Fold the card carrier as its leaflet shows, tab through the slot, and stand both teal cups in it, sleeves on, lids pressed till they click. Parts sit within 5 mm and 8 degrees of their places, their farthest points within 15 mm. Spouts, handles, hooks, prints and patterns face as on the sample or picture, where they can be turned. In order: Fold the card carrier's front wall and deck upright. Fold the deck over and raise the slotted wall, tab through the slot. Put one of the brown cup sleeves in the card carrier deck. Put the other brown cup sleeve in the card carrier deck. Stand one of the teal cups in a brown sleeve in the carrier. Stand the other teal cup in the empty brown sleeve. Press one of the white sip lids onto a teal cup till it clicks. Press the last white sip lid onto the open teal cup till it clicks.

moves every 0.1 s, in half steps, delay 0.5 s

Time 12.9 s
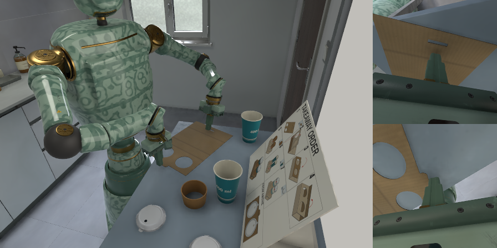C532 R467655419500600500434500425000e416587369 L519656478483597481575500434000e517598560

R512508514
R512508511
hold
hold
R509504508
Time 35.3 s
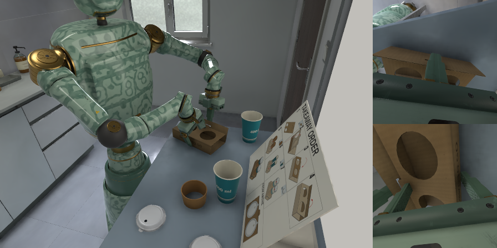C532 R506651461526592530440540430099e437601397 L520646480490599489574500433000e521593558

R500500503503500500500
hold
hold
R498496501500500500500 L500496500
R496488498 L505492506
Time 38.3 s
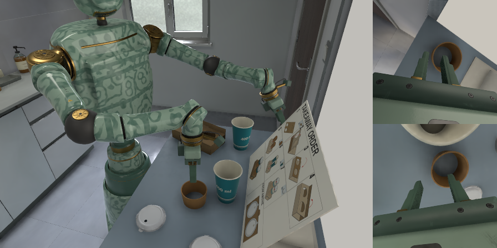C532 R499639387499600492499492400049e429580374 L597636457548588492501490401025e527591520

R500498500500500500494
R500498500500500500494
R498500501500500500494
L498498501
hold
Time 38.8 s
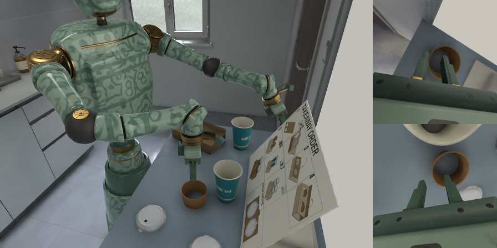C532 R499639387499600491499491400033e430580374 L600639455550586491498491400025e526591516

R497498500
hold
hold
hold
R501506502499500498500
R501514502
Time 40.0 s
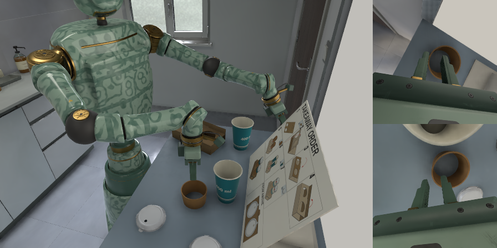C532 R499640387499600491499491400025e429581375 L599639455550586491499491400025e526591516

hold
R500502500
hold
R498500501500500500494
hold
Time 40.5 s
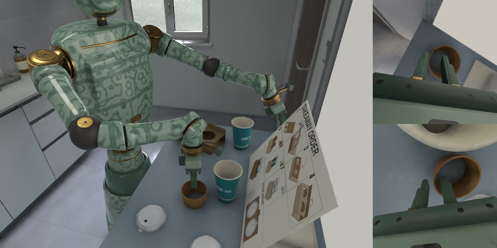C532 R500650388500600491498491400025e429587377 L599639455550586491499491400025e526592516

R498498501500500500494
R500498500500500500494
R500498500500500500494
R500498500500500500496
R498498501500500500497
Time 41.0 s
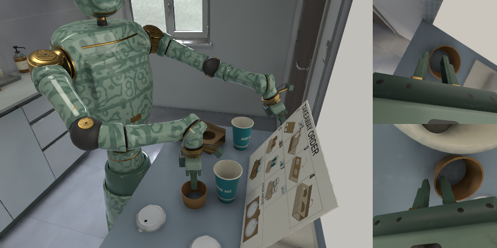C532 R500651388500600491499491400019e429587377 L599639455550586491499491400025e526592516

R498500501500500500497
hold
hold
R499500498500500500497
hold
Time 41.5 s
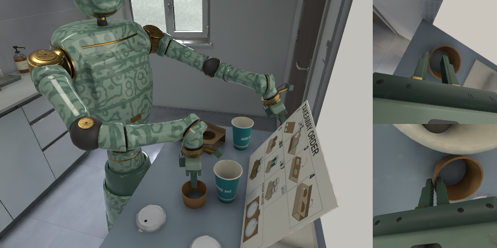C532 R500651388500600491499491400004e429587377 L599639455550586491498491400025e526592516

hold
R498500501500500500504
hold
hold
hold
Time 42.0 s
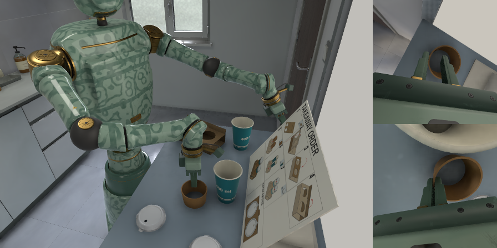C532 R500651388501600491499491400003e429587377 L599639455550586491498491400025e526592516

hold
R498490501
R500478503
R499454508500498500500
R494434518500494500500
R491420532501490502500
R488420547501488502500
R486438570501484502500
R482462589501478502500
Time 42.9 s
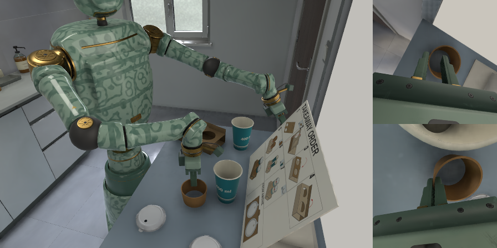C532 R500649388501600491499491400003e429586377 L599639455550586491498491400025e526592516

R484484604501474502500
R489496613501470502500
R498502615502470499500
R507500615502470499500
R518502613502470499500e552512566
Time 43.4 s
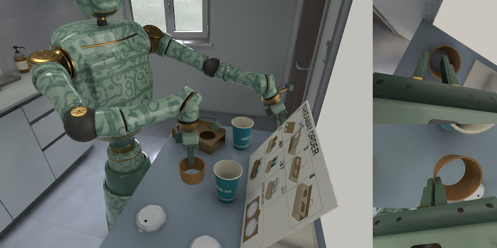C532 R497632398502600491508491401003e430577374 L599639455550586491499491400025e526592516

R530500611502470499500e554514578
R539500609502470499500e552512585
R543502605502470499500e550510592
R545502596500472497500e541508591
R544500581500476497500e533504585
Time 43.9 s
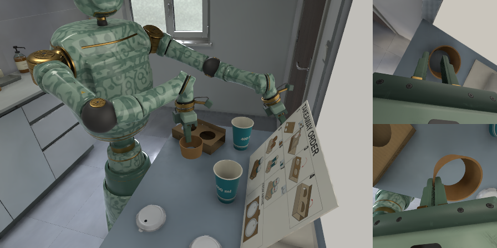C532 R496630426503600492533492406003e440576383 L599639455550586491499491400025e526592516

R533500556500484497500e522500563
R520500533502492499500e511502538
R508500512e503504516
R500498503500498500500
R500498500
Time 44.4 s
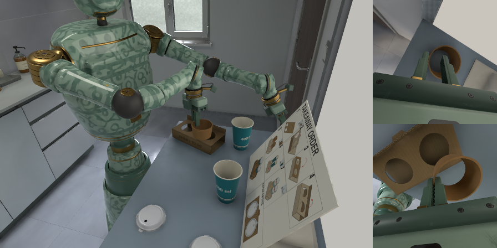C532 R506631454505600494557492418003e453579405 L599639455550586491499491400025e526592516

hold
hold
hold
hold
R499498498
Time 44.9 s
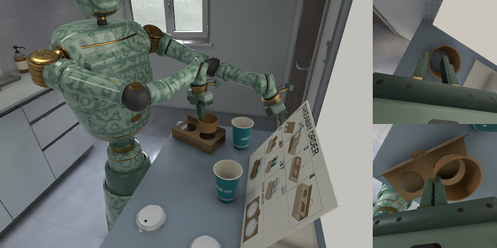C532 R511631462506600494563492423003e456579415 L599639455550586491498491400025e526591516

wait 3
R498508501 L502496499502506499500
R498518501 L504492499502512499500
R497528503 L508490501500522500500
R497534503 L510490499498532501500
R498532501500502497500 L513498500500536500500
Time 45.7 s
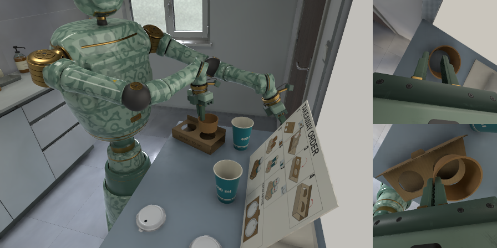C532 R511631462506600494563492423003e456579415 L599639455550586491498491400025e526591516

R498524501 L513506500502536499500
R497514500500500500500 L510520499502530499500
R500506500500500500522 L506530500499522498500
R500500500500500500500 L501540502
L500544500500504500500
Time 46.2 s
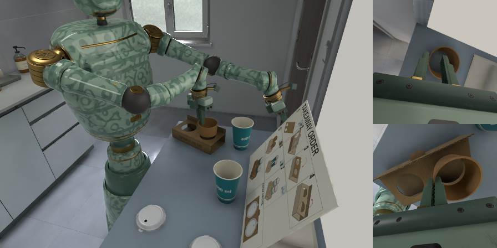C532 R511637463506600494563492423003e455582416 L601637455548586482480491402025e527590518

L499542498
L498534501
L498522501
L498512501
hold
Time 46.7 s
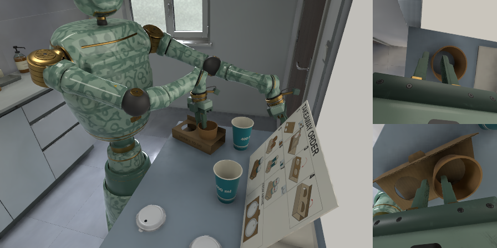C532 R511640463506600494563491423025e455584416 L603645455544586473462491408025e527591519

hold
L500498500500500500494
hold
L500498500500500500494
hold
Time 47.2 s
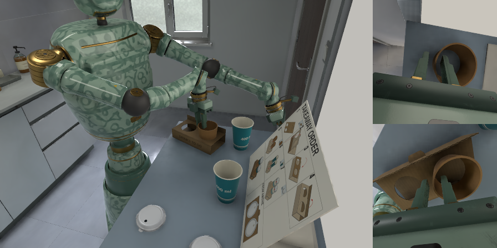C532 R511640462506600494563492423025e455584416 L603652455544586474461492408025e525593516

L498498501500500500496
hold
L498500501500500500497
hold
hold
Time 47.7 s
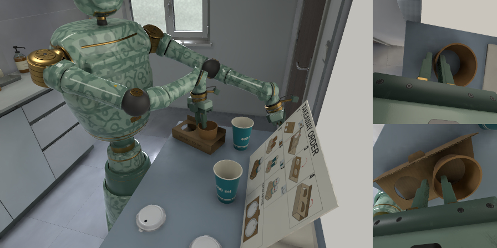C532 R511640462506600494563492423025e455584416 L604652455544586474461492408013e525593516

hold
R498490501 L498492501500500500497
R500476500 L495482504500498500500
R501458492500498500500 L484470519498494501500
R502446477500496500500 L472464538500488506504
R502446451500490500500 L455466565499480508500
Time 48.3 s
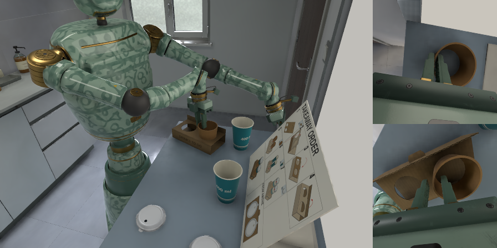C532 R511640462506600494563492423025e455584416 L603651455544586474461492408005e525593516

R504454425500486500500 L441472582501472510500
R506466403500482500500 L431480591502468511500
R507476391498480501500 L426482592502468514500
R507484388498480501500 L424482592502466514500
R507488388499478498500 L421482589502464511500
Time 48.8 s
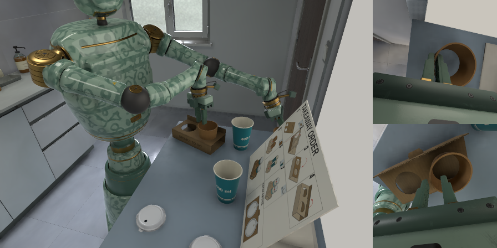C532 R511632460507600494564491424025e455580413 L600646459544587475465491407005e526594524

R507490386499478498500e467510449 L417482585503462510500
R507490386499480498500e468510456 L413480577503460510500
R507488386499480498500e473504463 L411480566505460509500
R509488387497478500500 L408480555505460509500
R507490386497478500500 L406480544505460506500
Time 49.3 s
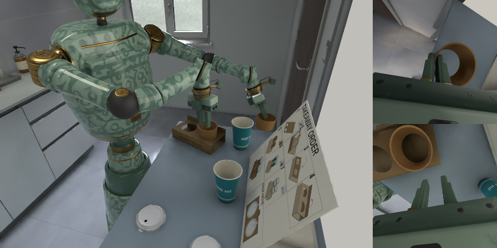C532 R513624436507600495575491435025e450577397 L583640481541590487492489401005e524593550

R507492388499480498500 L404480532505460506500
R506498403499482498500 L402478518505458503500
R506502421499486498500 L399478505507458502500
R504502452499490498500 L397480491507458502500
R502500477 L395478479507460499500
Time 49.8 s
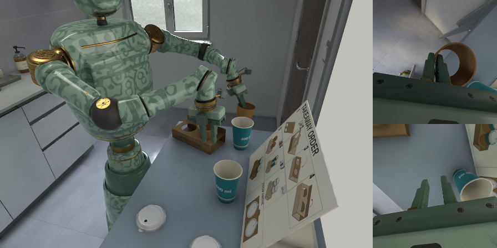C532 R515621406509600496587490451025e442578386 L561635499537593503527492404005e520585567

R500500494 L395476467507462499500e554454406
L395476458507462496500e560426380
R500500500 L399476453509462495500e552414358
L402478450509462495500e531422346
L403480446508464493500e510438343
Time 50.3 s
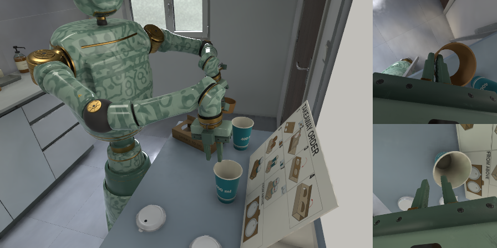C532 R516620384510599497593490464025e439577382 L536630503532593519559496420005e522582565

L405488445508466493500e490460348
L411508445508470493500
L423526450505474493500
L447536463502482496500
L469534479500488497500
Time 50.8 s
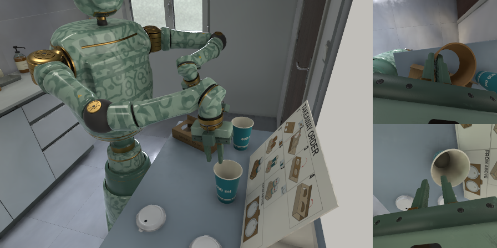C532 R516620383510599497593489464025e439577382 L510625492527590534582497443005e534566533

L485522492
L495508497
hold
hold
L498500501
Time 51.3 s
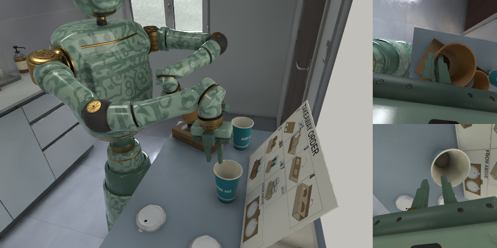C532 R516620383510599497593489464025e439577382 L490628479524586545593493464005e529562501

hold
L498502501
R500506503 L500508500
R500514503 L500516500
R501526504498498501500 L500528500500500497500e497532500
R501536504 L502536499
R501540504 L500532500
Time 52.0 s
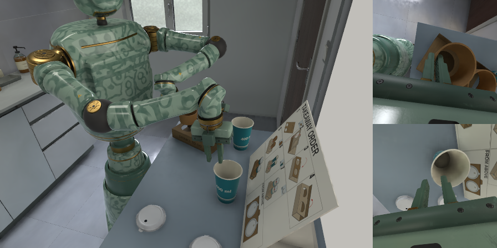C532 R516620383510599497593489464025e439577382 L488631478523586545594493466005e528565499

R500536503 L500522500
R498528501 L498512501
R498516501 L500506500
R498508501
hold
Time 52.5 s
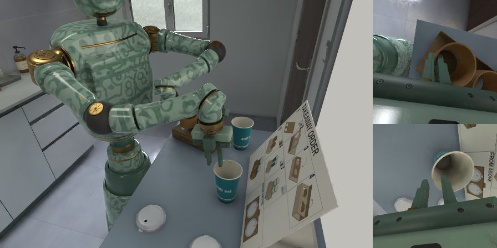C532 R517626383510599496593490465025e439580383 L488637478524586545594492466005e528571499

hold
R500498500500500500494 L500500500500500500520
hold
R500498500500500500494
R500498500500500500494
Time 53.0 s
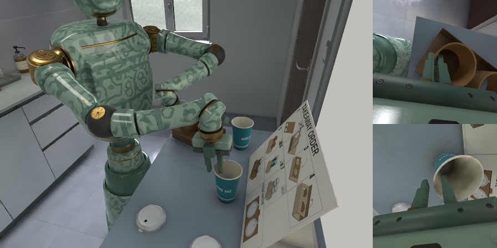C532 R517632384510599496593490465025e439583384 L488640478524586545594492466005e527573499

R500498500500500500494
R498498501500500500496
R498500501500500500497
R498500501500500500497
hold
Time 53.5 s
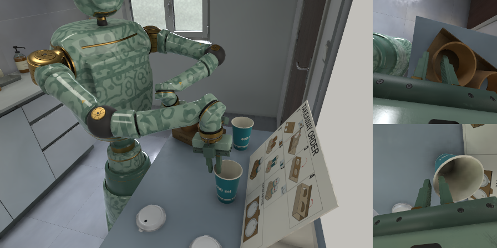C532 R517632384510599496593490465016e439583384 L488640478524586545594492466025e527573499

R500500500500500500497
hold
hold
R498500501500500500504 L500490500
L500478500
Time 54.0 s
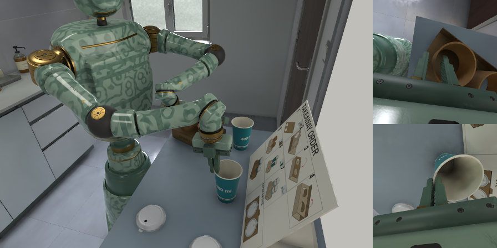C532 R517632384510599496593490465004e439583384 L488640478524586545594492466025e527573499

R497498500 L507460496497500500500
R498494501 L519446492496498501500
R499482508 L544444483491494505500e518460540
R497468521500498500500 L566454475487492506500e524482564
R494456545500496500500 L586468465482490507500
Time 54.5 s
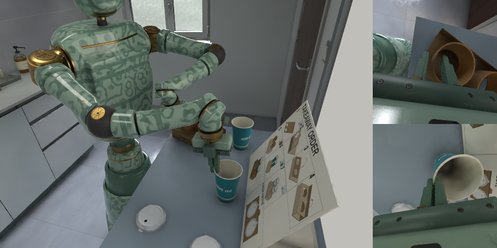C532 R517632384510599496593489465003e439583384 L489639478524586545594492466025e527573499

R490450572500496500500 L595478460479488510500
R488448590500494500500 L602484459479488510500
R487450601501492502500 L605486460479488510500e506524550
R486450604501492502500 L604486458479486510500e502528533
R486448604501494502500 L604486458479486510500e499526520
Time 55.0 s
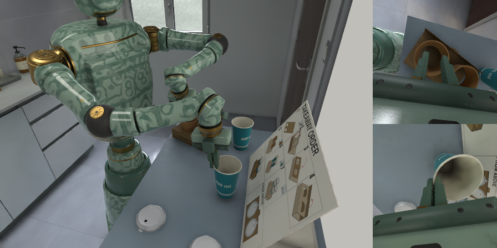C532 R516628386510599496593489466003e439582384 L499626474519590539595493471025e531564507

R485448605501494502500 L605486457479486510500e498518507
R485450605501492502500 L603486457479486510500e497518490
R486452607501492502500 L603490457481488511500
R486456607500492500500 L601494455481488511500
R486468610502492499500 L590502460482488510500
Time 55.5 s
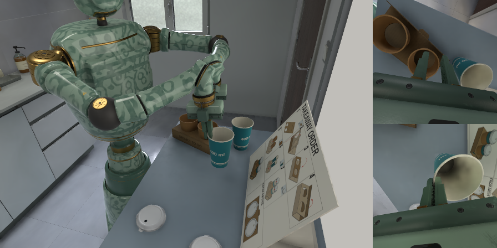C532 R513615410511599496595489471003e441577385 L526622463506597524599498483025e534568521

R485482608503492500500 L573506469485490507500
R486498591501494502500 L546508479491494502500
R489510573500496500500 L522506489494496500500
R494512545
R496508520
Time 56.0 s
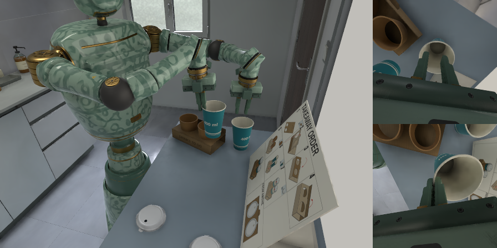C532 R510603438511599497597489478003e449566393 L553619452492599507600508495025e533572517

R498502504
hold
R498500501
hold
L500500500
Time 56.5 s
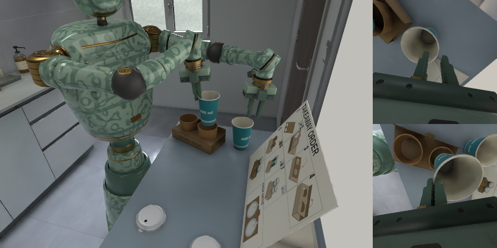C532 R508604457510599498598489481003e455564404 L561621449489599501599511498025e531573510

hold
R500504500 L499504498
R498512501502498499500 L498508501
R497528503 L500520500
R497544503 L500532500
R498558501e493554504 L500542500
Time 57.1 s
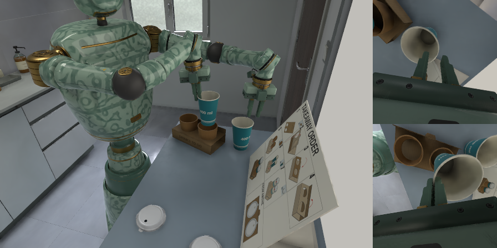C532 R507604457511599498598489481003e455564404 L561621449489599501599511499025e531573510

R498566501e490558503 L500542500
R498570501 L498534501
R497568500 L498524501
R497560500 L498514501502500499494
R498548501
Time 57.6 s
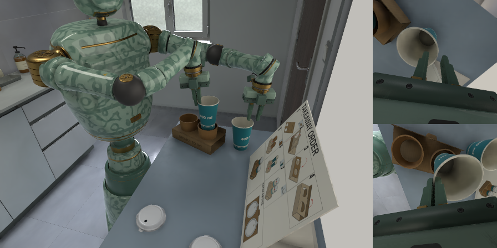C532 R507611457511599499598489482003e455568404 L561626448489599501599511499025e530575510

R498534501 L500500500
R498522501 L500498500500500500494
R498512501 L500498500
R498506501 L500498500499500498496
R500506500500500500522 L500500500
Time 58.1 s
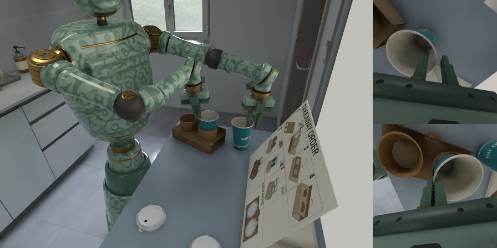C532 R507628457511599499598489482003e452582405 L561633448489599501599511499019e529579509

R500506500 L500500500500500500497
hold
L498500501500500500497
L498500501
hold
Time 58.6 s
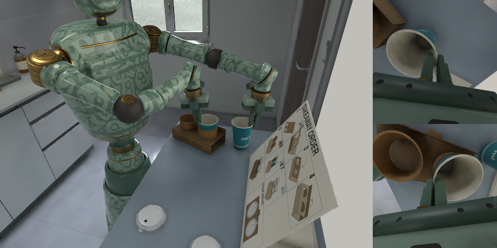C532 R507632457512599498598488482003e451585406 L561633448490599501599510498008e529579509

L501500502500500500504
hold
hold
hold
hold
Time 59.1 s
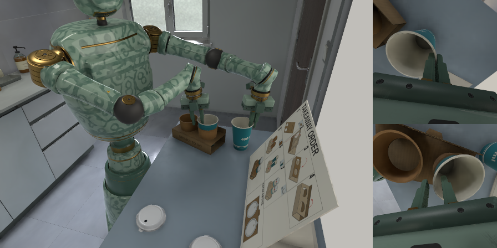C532 R507633457511599498598488482025e451585406 L561633448489599501599511498003e529580509

R500488500 L498492501
R499476498 L497480503
R499460490500498500500 L492454507
R499452474497494500500 L486432515
R500454448495490497500 L477414525
R497468420492486497540e480486449 L469404535
R498488399489482496540e467506444 L463400543
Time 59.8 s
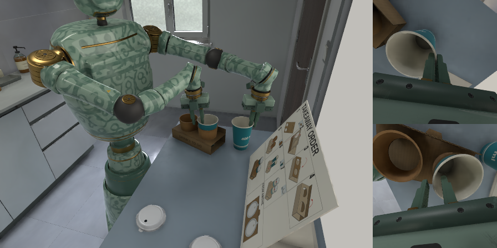C532 R507631457511599499598489482025e451585406 L562632449490599501599510498004e529579510

R498506391486478496540 L457404548
R499520388486478496540 L446414551
R499524385485478497540 L436426555
R499526385485478497512 L421448555
R499524385485480497500 L408468553
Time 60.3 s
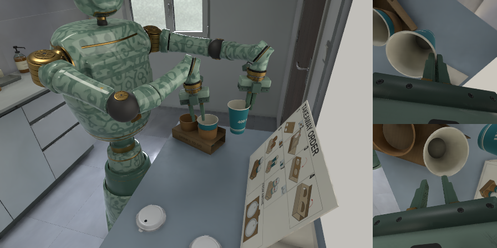C532 R507621444514599495599486491044e450579398 L557613454491600500600509498004e533571518

R499526388485480497500 L397486543
R499526388485478497500 L391496530e496498535
R499526385486478499500 L388508517
R499524385486480499500 L392520509500500503500
R499524385483480499500 L408536503
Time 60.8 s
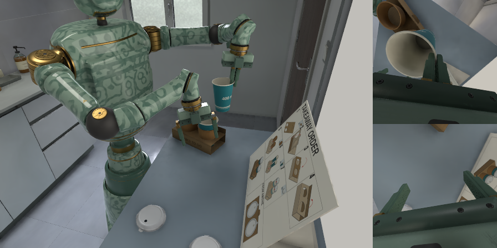C532 R507627415518597486598484513110e438584384 L541595468491600500600509498004e535558535

R499524388483478499500 L429550500
R499524388483478499500 L459546498
R500524387484480500500 L482532497
R500524387484480500500 L493514498
R499524388483480499500 L497504500
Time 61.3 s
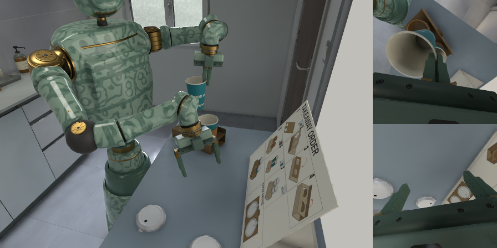C532 R507633384523595478593486533110e426589376 L514596474491600500600509498004e534557542

R499524388482480500500 L498500501
R500524392483482502500
R501518409486484502500
R501514433489488499500
R501506462493492498500
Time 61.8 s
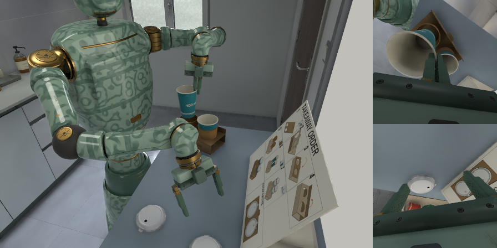C532 R506640355527591469586492551110e419590371 L506605473490600500599510498004e534562541

R501502486
R502498499
hold
hold
hold
